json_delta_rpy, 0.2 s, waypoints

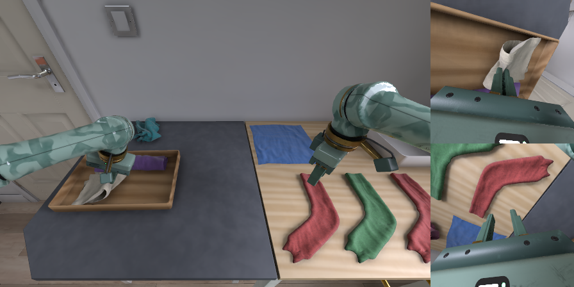R 473 -267 134, 1 0 -100, -65 76 -1, 35. L 528 333 47, 0 41 -91, 0 91 41, 3. Base. Head 0 42. Camera 193 0 500, 74 0 -67, 0 -100 0

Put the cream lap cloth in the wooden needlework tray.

{"right": {"position": {"x": -0.1, "y": 0.0, "z": 0.0}}, "left": {"position": {"x": -0.5, "y": -11.5, "z": -7.8}, "rotation": {"roll": 2.5, "pitch": 0.0, "yaw": 0.0}, "grip": 0.05}, "base": {"forward": 0.0, "left": -0.2, "turn_left": 0.0}}
